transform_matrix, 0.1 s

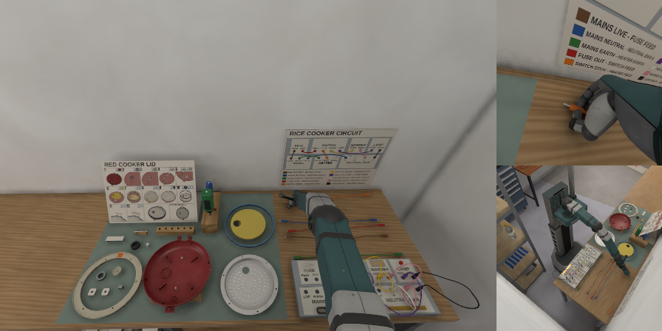R 805 49 -3, 12 31 -94, 92 -38 -1, 1, tips 17 34 106, 19 56 108, 6 43 69. Base. Camera 23 182 940, 74 8 -66, 10 -99 0
matrix: 0.364 0.924 0.119 0.805 0.871 -0.383 0.309 0.049 0.331 -0.008 -0.944 -0.003; gripper: 0.001; thumb: 0.017 0.034 0.106; index: 0.019 0.056 0.108; middle: 0.006 0.043 0.069
base: 0.000 0.000 0.000

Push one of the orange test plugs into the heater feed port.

matrix: 0.437 0.872 0.219 0.805 0.781 -0.489 0.388 0.050 0.446 0.001 -0.895 -0.003; gripper: 0.000; thumb: 0.018 0.035 0.106; index: 0.019 0.054 0.106
